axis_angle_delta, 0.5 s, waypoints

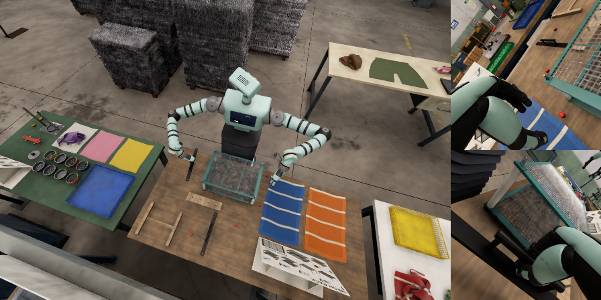R 437 -286 912, 0 -1 -100, 1 100 -1, 0, tips 12 38 103, 17 41 105, 5 39 104. L 473 293 1051, 0 0 -100, -96 28 0, 40, tips 13 -13 105, 18 -66 105, 4 -65 105. Base. Camera 993 102 2125, -52 -13 -85, -28 96 2

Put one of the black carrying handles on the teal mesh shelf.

right position: 0.1 3.8 9.7; rotation: 0.06 -0.03 -1.00 7.6; thumb: 0.4 2.0 -1.0; index: -0.1 -1.8 -1.0; middle: 0.0 -0.6 -0.4
left rotation: -0.50 0.87 -0.07 0.1; gripper: 4.0; thumb: 0.0 0.1 0.0; index: 0.0 0.0 0.0; middle: 0.0 0.0 0.0
base: 0.0 0.0 0.0
